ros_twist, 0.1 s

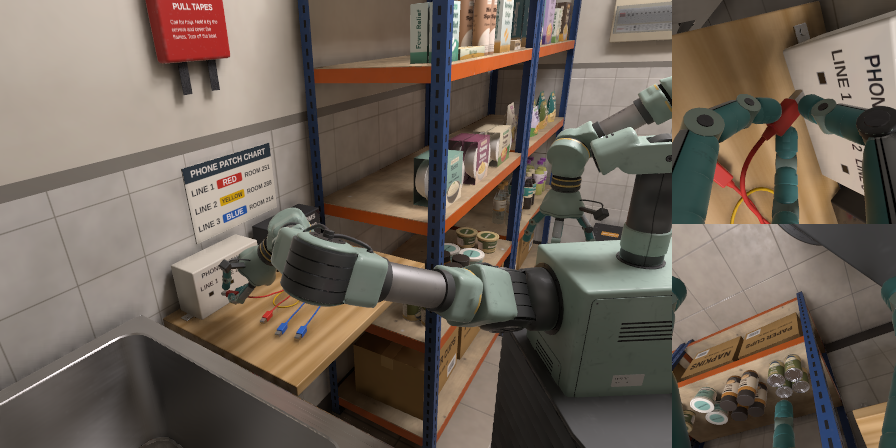R 313 -9 115, 0 0 -100, 0 100 0, 142, tips 0 -82 147, 71 41 147, -71 41 147. L 238 756 83, 23 66 -72, 25 67 70, 16, tips 0 21 147, 12 -4 144, -14 -5 145. Base. Camera -623 483 600, 92 3 -39, 1 -100 -6

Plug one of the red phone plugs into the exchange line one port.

right_twist: {linear: {x: 0.000, y: 0.000, z: 0.000}, angular: {x: 0.00, y: 0.00, z: 0.00}}
right_gripper: {position: 0.142}
right_thumb: {thumb_x: 0.000, thumb_y: 0.000, thumb_z: 0.000}
right_index: {index_x: 0.000, index_y: 0.000, index_z: 0.000}
right_middle: {middle_x: 0.000, middle_y: 0.000, middle_z: 0.000}
left_twist: {linear: {x: 0.016, y: 0.058, z: -0.040}, angular: {x: -0.03, y: -0.02, z: -0.57}}
left_gripper: {position: 0.001}
left_thumb: {thumb_x: 0.000, thumb_y: 0.000, thumb_z: 0.000}
left_index: {index_x: 0.000, index_y: 0.000, index_z: 0.000}
left_middle: {middle_x: 0.000, middle_y: 0.000, middle_z: 0.000}
cmd_vel: {linear: {x: 0.000, y: 0.000}, angular: {z: 0.00}}
